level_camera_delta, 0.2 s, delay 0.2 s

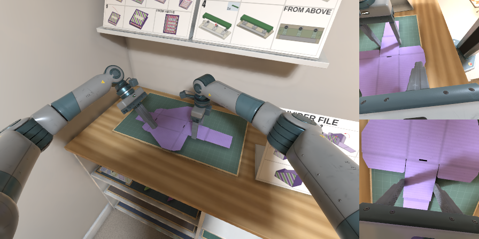R 88 612 573, -3 100 2, 40 -1 92, 87. L -113 530 521, 57 76 -30, -40 -7 -92, 0. Base. Head 10 43. Camera 650, 0 69 73, 100 0 0

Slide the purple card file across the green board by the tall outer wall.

R489498462502499507488 L502513479498500501500 B500500500
